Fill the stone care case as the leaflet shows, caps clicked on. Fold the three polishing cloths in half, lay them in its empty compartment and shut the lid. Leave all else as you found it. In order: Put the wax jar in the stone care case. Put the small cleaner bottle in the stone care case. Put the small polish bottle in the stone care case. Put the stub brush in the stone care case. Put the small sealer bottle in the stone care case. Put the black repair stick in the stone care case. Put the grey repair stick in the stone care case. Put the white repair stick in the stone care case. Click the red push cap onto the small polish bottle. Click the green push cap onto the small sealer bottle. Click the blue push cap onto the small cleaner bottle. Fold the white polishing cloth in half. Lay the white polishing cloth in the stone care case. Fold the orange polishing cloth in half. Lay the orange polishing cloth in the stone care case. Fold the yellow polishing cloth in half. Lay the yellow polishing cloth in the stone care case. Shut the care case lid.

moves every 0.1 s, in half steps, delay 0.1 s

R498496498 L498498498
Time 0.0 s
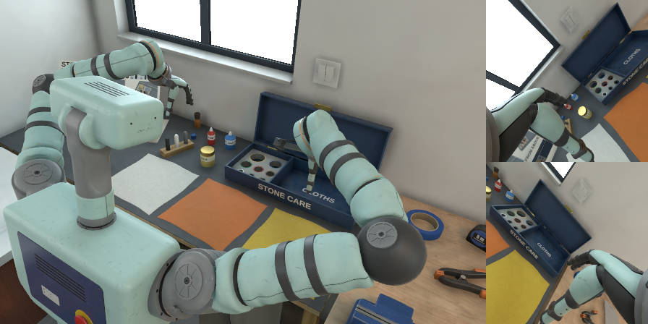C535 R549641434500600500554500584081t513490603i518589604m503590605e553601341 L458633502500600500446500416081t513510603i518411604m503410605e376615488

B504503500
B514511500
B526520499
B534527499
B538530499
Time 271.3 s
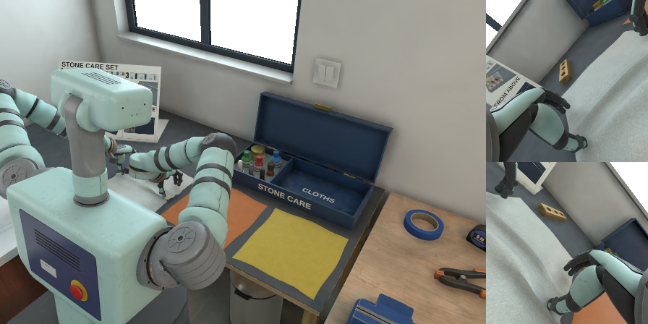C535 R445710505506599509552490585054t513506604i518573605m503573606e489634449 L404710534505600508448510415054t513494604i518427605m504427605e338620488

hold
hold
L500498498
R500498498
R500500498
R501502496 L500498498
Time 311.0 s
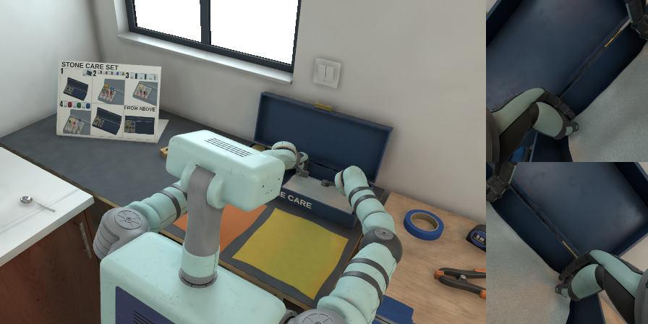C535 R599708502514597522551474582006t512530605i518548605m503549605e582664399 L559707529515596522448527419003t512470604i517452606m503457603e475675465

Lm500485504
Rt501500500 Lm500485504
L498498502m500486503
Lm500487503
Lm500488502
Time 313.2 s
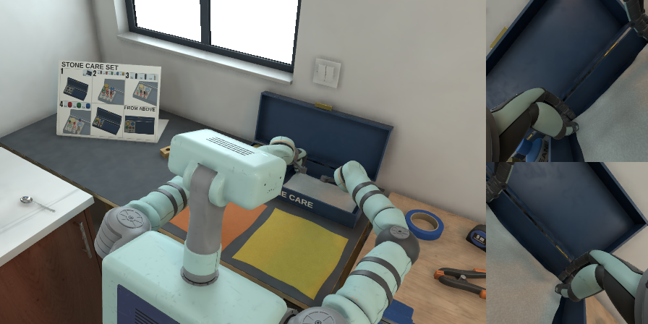C535 R597702498513597522551474582006t513530604i518548605m503549605e588658395 L555702524514597521448525418006t513470604i517452606m504451605e467677469

R497524496 L490522489
R499518496 L493520493500500500500
R499508496 L497510496
R497502496 L497502496
L497498496
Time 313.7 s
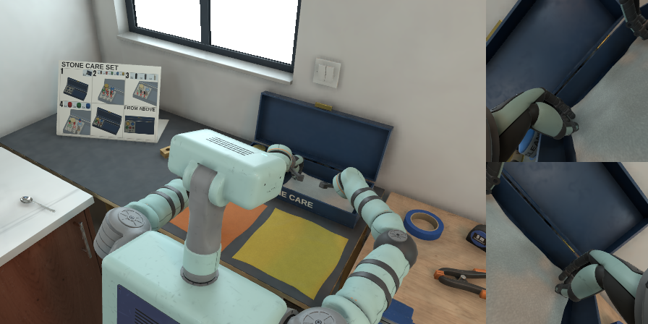C535 R597707498514597522551474582006t513530604i518548605m503549605e588661395 L554707523514597522449526418006t513470604i517452606m504451605e465680468

hold
hold
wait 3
R500498498
R500500498 L498498498
hold
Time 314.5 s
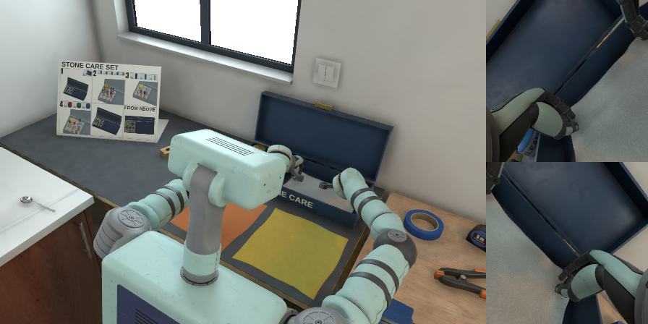C535 R597707498514597522551474582006t513530604i518548605m503549605e587661395 L554707523514597522449526418006t513470604i517452606m504451605e465680468

R498500498
R498500498 L499498496
R499500496
R499500496 L498498498
R500500498 L500498500
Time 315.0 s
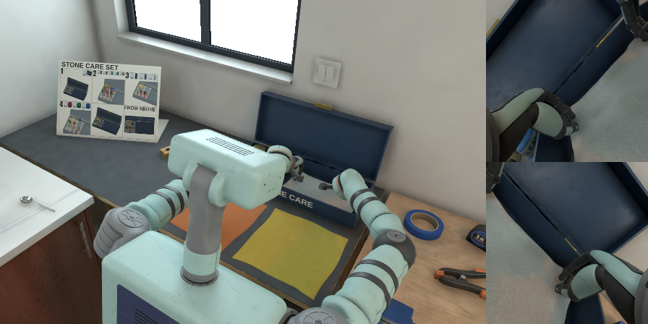C535 R597708498514597522551474582006t513530604i518548605m503549605e587662395 L554707523514597522449526418006t513470604i517452606m504451605e465680468

R500500500 L503498504
R502498502 L503498506
R502498502t499500500 L503498506
R502498502 L505496505
R500498502 L505496505
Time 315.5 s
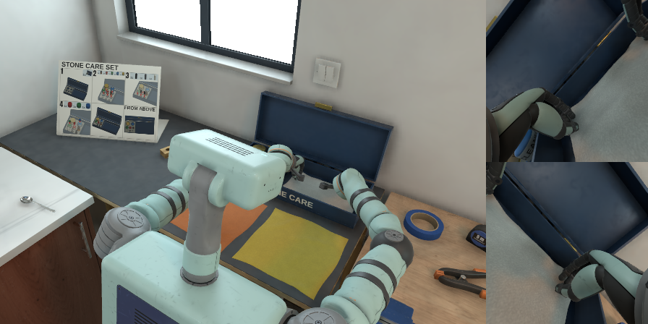C535 R598708499513597522552474582006t513530604i518548605m503549605e586662396 L555708525514597522448526418006t513470604i517452606m504451605e468679468

R500498500t500500501 L503496506
R500498500 L503496506
R502498502t500499501 L503498506
R502498502 L505498505
L505498505
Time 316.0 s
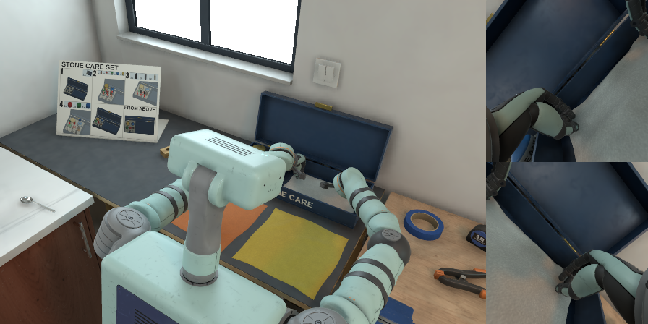C535 R598708500513597522551474582006t512531605i518548605m503549605e585662397 L556708527514597522448526418006t513470604i517452606m504451605e470678467

hold
Rt501499500
hold
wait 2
R497482494t501498500 L495482495
R495464493 L493462491i500499500
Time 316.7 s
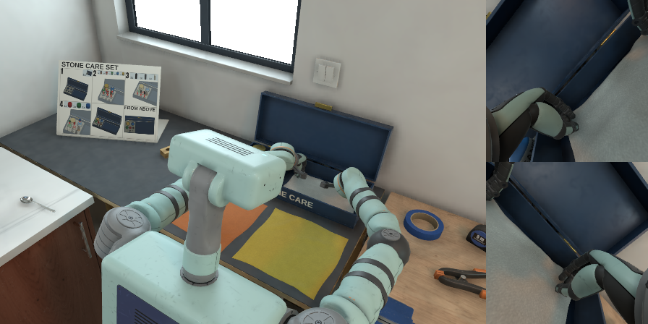C535 R598707500513597522551474582006t513530605i518548605m503549605e585662397 L557707527514597522449526418006t513470604i517452606m504451605e471677467

R492444487500500498500t500499500 L490444485
R486430478t499498500i500502500m500502500 L486432478t500502500i500497500m500498500
R481430469496500501500t499499500 L481432469496500503500
R476438461494500503500t500498500i500503500m500503500 L476438461494500503500t500503500m500497500
R471446456495500505500t500497500i500504500m500503500 L469448456494500503500t500504500i500497500m500496500
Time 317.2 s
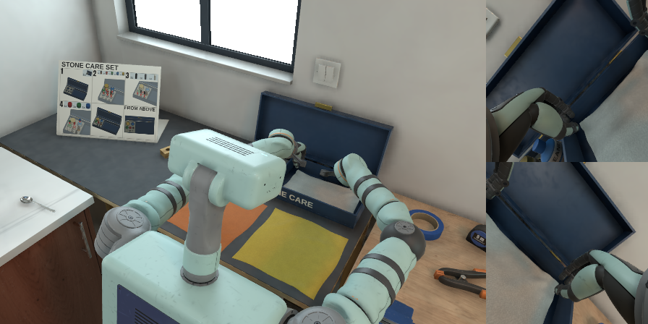C535 R594691494514597520551476582010t513528605i518550605m503551605e590650392 L553690521513597520448524418010t512472604i517449606m504450605e466673470

R466456453495500505500t500498500i500503500 L464458453493500505500t500502500m500497500
R459470448494500503500t500493500i500507500m500507500 L460472450t500507500i500493500m500493500e470498513
R455482444494500503500t500498500i500502500m500502500 L455484446494500503500t500502500i500498500m500498500
R451490443495500505500t500493500i500506500m500507500 L451492443494500503500t500507500i500494500m500494500
R449494443495500505500t500498499i500502500m500502500 L449494443495500505500t500502500i500498500m500499500
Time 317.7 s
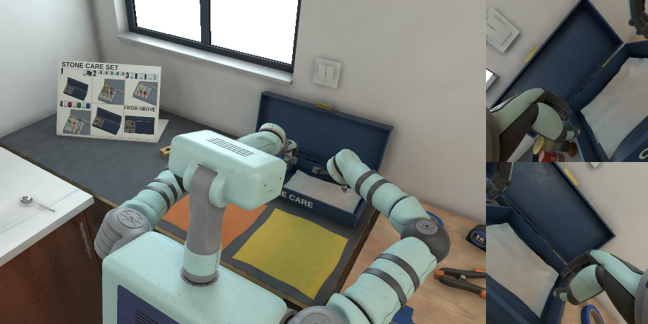C535 R583684480510598516552481583021t513522605i518556605m503556605e596642384 L541684507511598516448520417021t512477604i517444606m504444605e455675473

R448496441494500503500t500493500i500507500m500507500 L449496443495500505500t500507500i500493500m500493500
R449498443494500503500t500499500i500502500m500501500e506494489 L449500443495500505500t500502500i500499500m500499500
R446500450494500503500t500494500i500506500m500506500 L446502450494500503500t500506500i500494500m500494500
R443504458494502503500t500498500i500502500m500502500 L443502460494500503500t500502500i500499500m500499500
R437506471t500492500i500507500m500507500 L437506471t501507500i500493500m500493500
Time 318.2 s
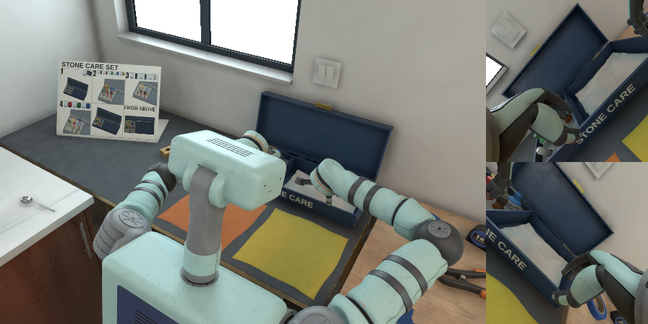C535 R568685466508599513553485583034t512516604i518563605m503563605e597638380 L526684493509599513447516417034t512484604i517437606m503437605e443676475

R432508482496500503500t500488500i500511500m500511500 L432508482496502503500t501511500i500489500m500489500
R428508491i500511500m500511500 L430510493496502503500t500511500i500489500m500489500
R427510499498502500500 L427512499496502503500t500508500m500492500
R426512503 L426512503
R426512503498502502500 L426514505496500503500
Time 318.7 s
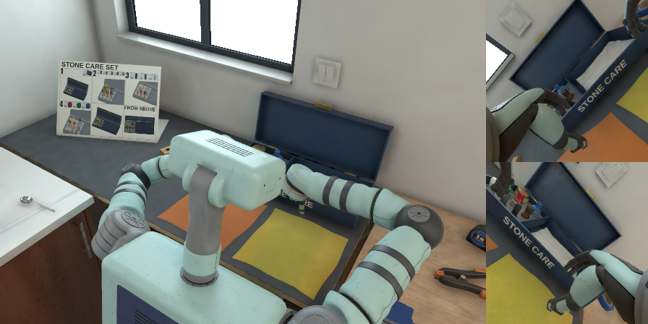C535 R549688464508599511554487583057t512505605i518574605m503574605e588636390 L507688492508599511446514417057t513495605i517426606m503426605e422677473

R426512503498502502500e448492542 L426514505496502503500
R428512503498502500500e440486542 L428512505
R428514503e437486538 L428512503e428506469
R428512503500502502500e439492536 L428512503498500502500e430504464
R428512503 L428512505498502502500e431498460
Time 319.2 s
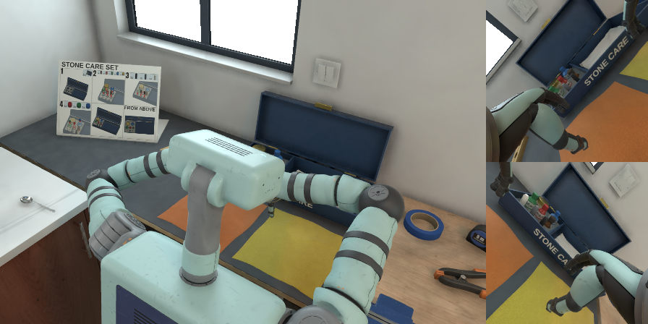C535 R528693466507599509556489582058t512504604i518575605m503575605e571632401 L486692493507599509445512418058t513496605i517426606m503425605e400678464

R428512503498500502500 L428512505498502502500e432496456
R429516501 L428514505e438500455
R431518501500502500500 L432518504498502502500e446506454
R441528501e439508522 L441530501e456520454
R453538499500500502500e448510516 L451538499e469532458
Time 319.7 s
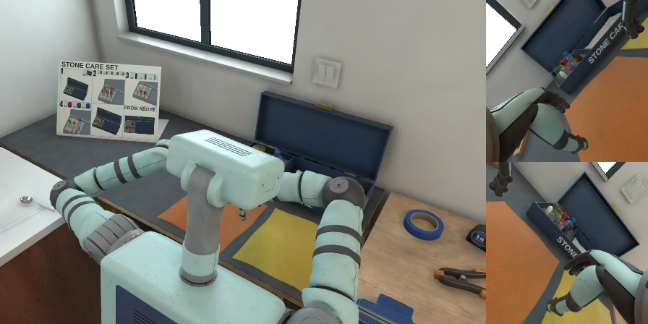C535 R509699467507599508557490581058t512504604i518575605m503575605e554635408 L467698495506599508443510419058t513496605i517426606m503425605e383679451

R467544497e466526515 L467544499e483540466
R479542497 L482544499e492538475
R487534496 L490534498e495530481
R493522495 L491522497e500520488
R497508496 L495508497
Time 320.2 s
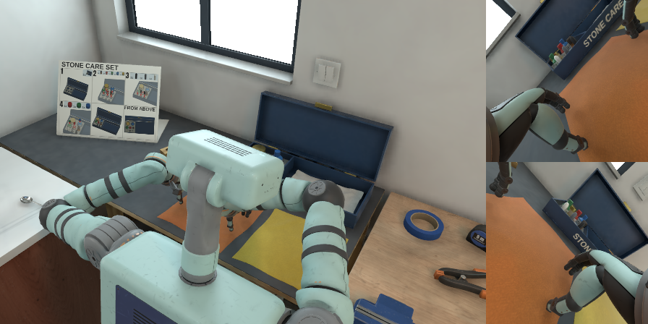C535 R503710467506600508557490582058t512504604i518575605m503575605e548641411 L461709496506600508443510419058t513496605i517426606m503425605e380688443

hold
hold
hold
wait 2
R502498498 L504496497
R504498497
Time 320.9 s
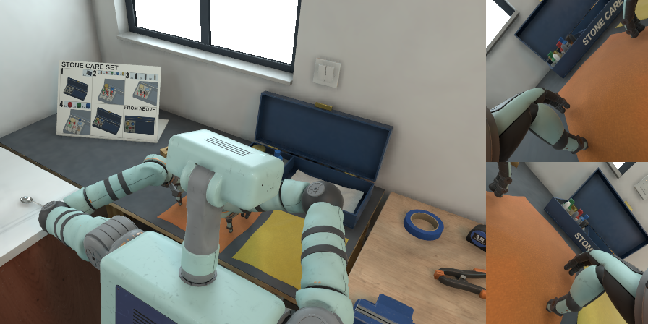C535 R502710467506600508557490582058t512504604i518575605m503575605e548641411 L461710495506600508443510419058t513496605i517426606m503425605e380688443

hold
hold
hold
R500498500 L502498500
R502498500 L505500503
R504498499 L505500503
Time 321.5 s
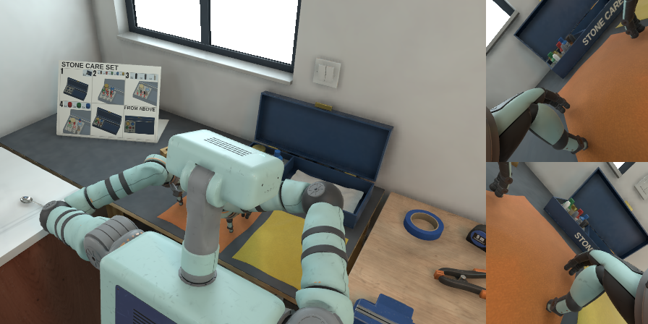C535 R503710467506600508557490582058t512504604i518575605m503575605e548641411 L462710496506600508443510419058t513496605i517426606m503425605e381688444

R502498500 L502500500
L502502498
R500500498 L502502498
L500502498
R502500498
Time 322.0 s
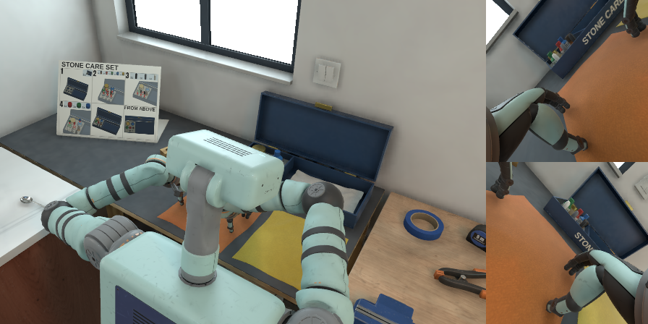C535 R503710467506600507557491582058t512504604i518575605m503575605e548642411 L462711496506600508443510419058t512496604i517426606m503425605e381688444

Rt501500500
hold
R502502500t500503500i500498500m500499500 Lt500498500
Rt500511500i500493500m500496500 L502502500t501491500i500504500m500503500
R502500502t500505500i500496500 L502502502t500498500i500501500m500502500
Rt501514500i500492500m500496500 L502500502i500499500m500501500
R505500503t500502500i500498500 L505500503t501487500i500506500m500504500
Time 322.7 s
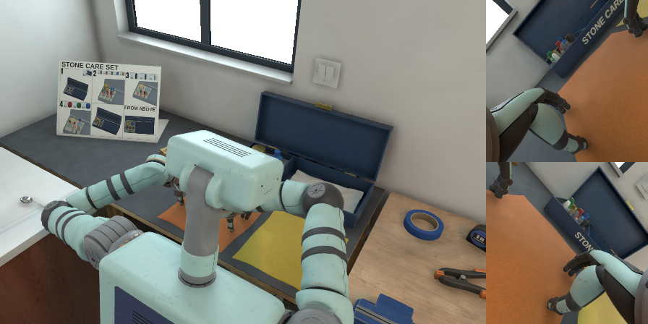C535 R503711468505600507557491582051t512506604i518569605m503571605e549642411 L462711496506600507443509419056t512496604i517427606m503427605e381688445

R505500503t501507500i500496500m500498500 L505500503t500497500i500501500m500502500
R505500503t501517498i499490499m500494499 L505500503t500499500i500503500m500505500
R505500503t500502500i500499500m500499500 Lt500497500i500501500m500501500
R505500503t501512499i500493499m500496500 L502500502t501484499i500509499m500504499
R504500501t500499500i500503500m500499500 L502500502t500496500i500501500m500502500
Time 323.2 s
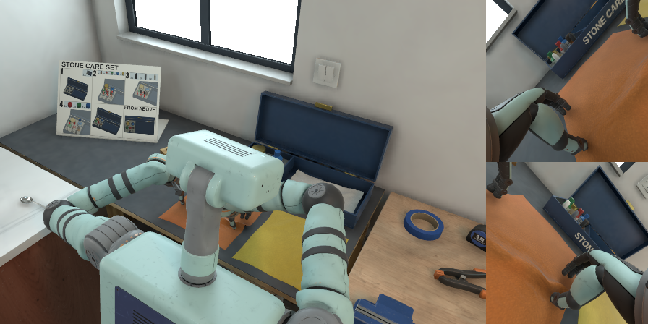C535 R504711469506600507557491582039t513513604i518562605m503567605e549642411 L463711497505600507443509419052t512496604i517432606m503431605e382688446

Rt500499500i500499500m500495500 L502500502t500499500i500505500m500505500
R504500501t500506500i500498500m500499500 L505500503m500504500
R505500503t501516497i500490498m500496499 Li500506500m500505500
Rt500505500i500499500m500497500 L502500502t500497500i500502499m500502500
R504500501t500498501i500499501m500496501 L502500502t501485499i500508498m500503499
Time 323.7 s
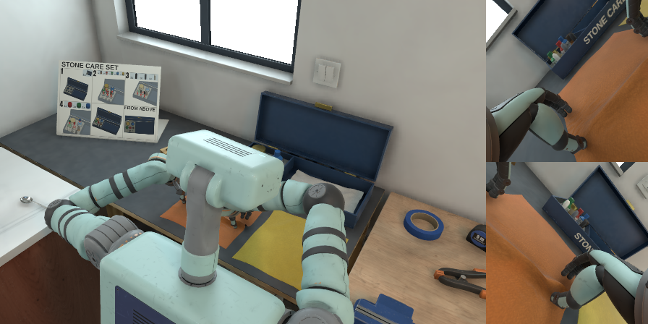C535 R505711469506600507557491582025t513521603i518556604m503562604e549642412 L464711499506600508443509419045t513495604i517439605m504437605e383688446

R504498501t499492501m500497501 Lt500496500i500503500m500502500
R502500502i500498501m500496501 L502500502t500498500i500503500m500504500
R502500500t500505499i500497499m500498499 L504500501i500501501m500504501
R502500500t501516497i500490497m500495498 L504500501i500504500m500504500
R504500499t500504501i500497500m500496500 L502500502m500505500
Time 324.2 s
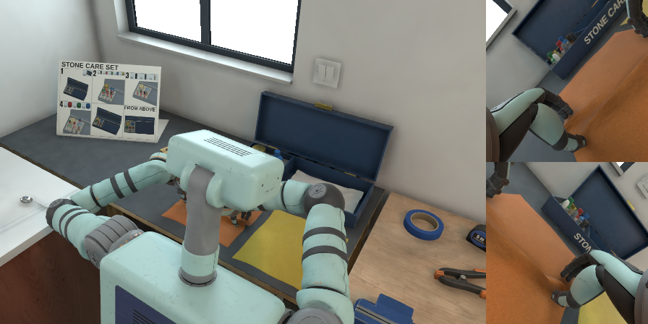C535 R505711470506600507557491582022t513521604i518554604m503557605e549642412 L464711499506600508443509419038t512493604i517443605m504442605e383689447

R504500501t499502501i500500501 Lt501486500i500506499m500503499
R502498500t500501500i500500501m500499500 Lt502469495i500514495m500507497
Rt501517494i499489496m500494497 Lt504456487i499521490m500511495
Rt499501500i500498500m500499500 Lt504460484i499521490m500513495
Rt499496502i500504501m500501501 Lt503477489i499514494m500511497
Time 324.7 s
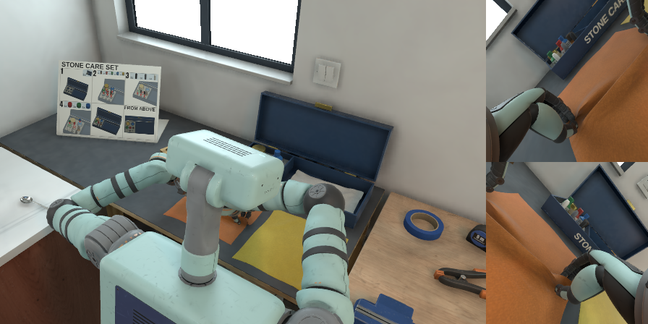C535 R505711471506600507557491582003t514534601i517547603m503551603e549643412 L464711500506600508443510419000t513464599i516458600m504454601e384689447

Rt499490503 Lt502487495i500512496m500506500
Lt502492498i499511497
Rt499493501 Lt502497500i499508498m500501502
Rt499494501 Lt502500501i499506499
Rt499494501 Lt501511504i500487503m499487504
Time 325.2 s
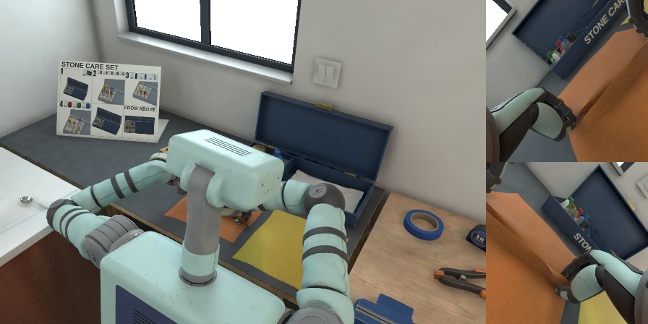C535 R506711471506600508557490582015t513527604i517554605m503554605e549642411 L464711500506600508443510419000t513466601i518460603m503459602e383689447

Rt499493502 Li501486502m500487503
Li500488502
Li500494501
Rt500493501 Lt500504501i500498500
Rt499492501
Lt499504501
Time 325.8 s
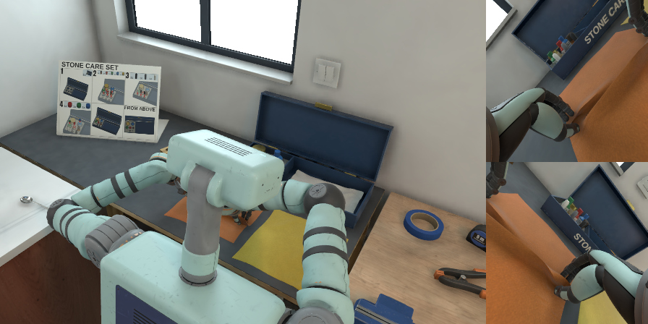C535 R506711471506600508557490582016t513526604i517554605m503554605e549642411 L464711500506600508443510419015t513473604i518446605m503446605e383689447

L502494498t499505501
Rt499492501 L501492496
L499492496
Lt500500499
Lt500498499
R502496498
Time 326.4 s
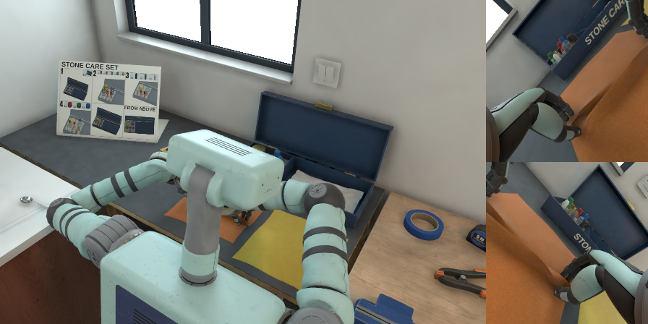C535 R506711471506600508557490582017t512525604i517554605m503554605e549642411 L464710500506600508443510419019t512477604i518446605m503446605e383688447

Rt500492502
R499498496t500494501
Rt500496501
Rt500497501
Lt500502500i500497500m500497500
Rt501497500 Lt500508500i500492500m500492500
Rt501497500 L500500498t500513500i500487500m500486500
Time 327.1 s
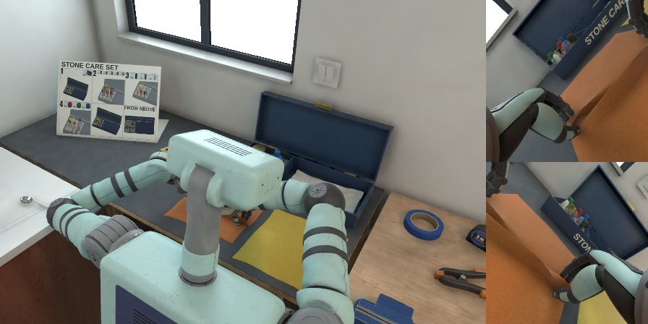C535 R506711471506600508557491582019t512523605i517554605m503554605e549642411 L464710500506600508443510419022t512478604i518443605m503443605e383688447

Rt501498500 Lm500489500
hold
L502498498t501504500
Rt501499500 Lt501503500
L501500496t501503500
Rt501499500
Rt501500500 Lt501504501
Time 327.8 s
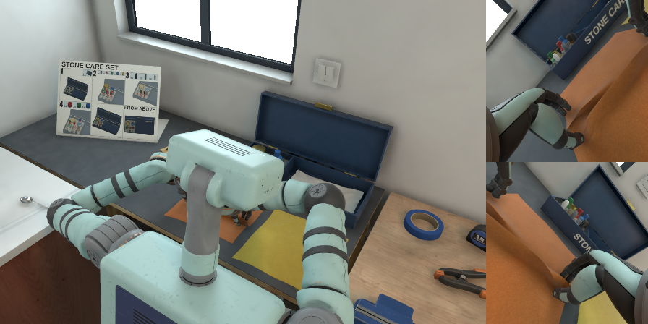C535 R506711471506600508557491582019t512523605i517554605m503554605e549642411 L464711500506600508443510419043t512488604i518432605m503432606e384689447

L500500498t502504501
hold
Rt501501500 Lt502505501
hold
Lt502502500i500502500m500502500
L501500496t501497500i500503500
Rt501501500 Lt501499500i500502500
Rt501502500 L502498498t501495500i500503500m500502500
Lt502487498i499508499m500505499
L502500500t501497500i500503500m500504500
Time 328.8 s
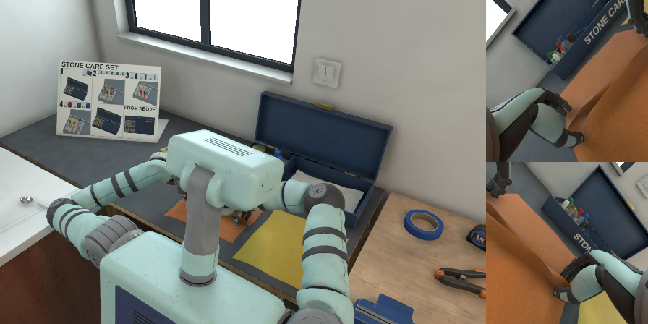C535 R505711471506600508557491582018t512524605i517554605m503554605e549642411 L464711500506600508443509419039t512486605i518435605m503435606e384688447

R502498500 Lt501489498i500507499m500505499
Lt500503500i500498500m500501500
Lt500501500i500500501m500502500
Rt501502499 Lt500503501i500499501
L500498498t500501501i500501500
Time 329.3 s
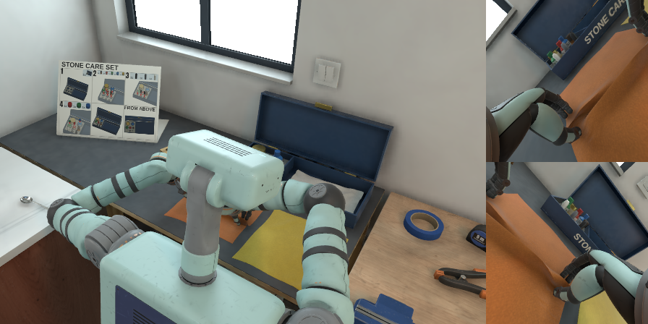C535 R506711471506600508557491582017t513525604i517554605m503554605e549642411 L465711500506600508443510419027t513480604i518440606m503440605e384689447

Lt500499500i500503499m500501500
Rt500499500 L500500498t500491498i500508498m500504499
Lt500498500i500503500m500504500
Lt501489498i500506499m500503499
Lt500502501i500498501m500500501
Lt500496499i500503500m500502500
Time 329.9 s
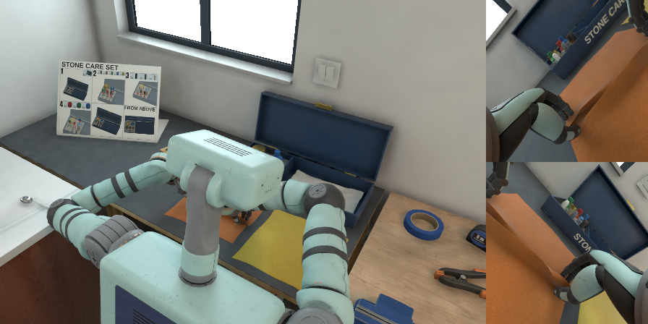C535 R506711471506600508557490582017t513525604i517554605m503554605e549642411 L464711500506600508443510419017t513474603i518446604m503444604e384689447

L502498498t501490497i500507498m500504499
Rt499499500 Lt501484495i499512497m500507498
L502498498t502482494i499512496m500507498
Rt499499501 L502498498t501490496i500507498
Lt500496499i500504499m500502500
